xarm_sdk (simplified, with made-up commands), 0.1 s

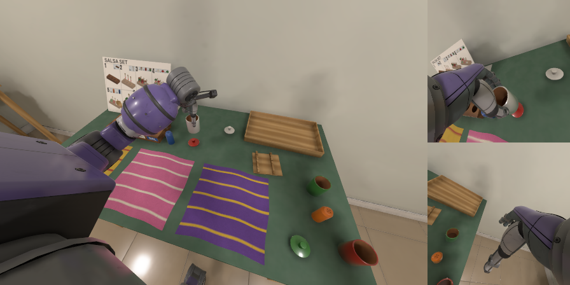R 477 -329 312, 0 0 -100, 100 0 0, 96, tips 15 -12 123, 21 106 124, 4 106 125, -13 107 122. L 512 337 164, 1 0 -100, -76 -65 -1, 48, tips 15 -12 124, 24 -75 126, 7 -77 125, -10 -42 57. Base. Head 28 48. Camera 136 37 540, 59 31 -74, 47 -88 0
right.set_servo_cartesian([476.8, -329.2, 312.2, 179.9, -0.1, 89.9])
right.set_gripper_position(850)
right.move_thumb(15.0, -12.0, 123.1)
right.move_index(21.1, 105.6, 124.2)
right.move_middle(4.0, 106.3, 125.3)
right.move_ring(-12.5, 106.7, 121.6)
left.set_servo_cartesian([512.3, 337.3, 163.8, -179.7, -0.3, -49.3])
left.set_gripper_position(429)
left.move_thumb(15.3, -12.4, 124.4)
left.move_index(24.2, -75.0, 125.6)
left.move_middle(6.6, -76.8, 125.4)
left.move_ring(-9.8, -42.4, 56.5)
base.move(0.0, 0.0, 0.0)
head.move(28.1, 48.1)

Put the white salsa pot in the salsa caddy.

right.set_servo_cartesian([476.8, -329.2, 312.3, 179.9, -0.1, 89.9])
left.set_servo_cartesian([501.4, 374.6, 165.8, -179.7, -0.3, -45.3])
left.set_gripper_position(301)
left.move_thumb(16.3, -33.4, 121.3)
left.move_index(22.9, -64.6, 124.0)
left.move_middle(6.4, -66.3, 122.9)
left.move_ring(-9.7, -41.6, 57.0)
